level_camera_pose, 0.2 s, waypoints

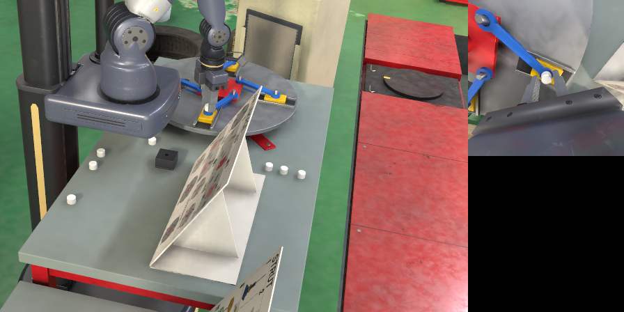R 16 916 1613, 0 100 0, 47 0 -88, 30. Base. Camera 1011, 5 56 83, 100 -9 0
R504729653500600500547500412030 B500500500

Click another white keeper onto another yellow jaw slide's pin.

R504728653500600501547500412030
